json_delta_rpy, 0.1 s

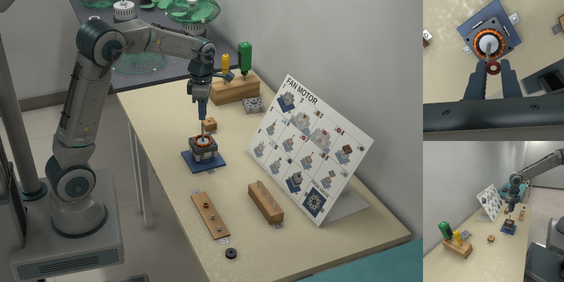R 477 209 193, 0 0 -100, -34 -94 0, 18. Base. Camera 184 -1167 1112, 18 79 -59, 97 -23 -1

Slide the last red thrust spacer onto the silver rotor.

{"arm": {"position": {"x": 0.2, "y": 1.8, "z": 0.1}, "grip": 0.00}}
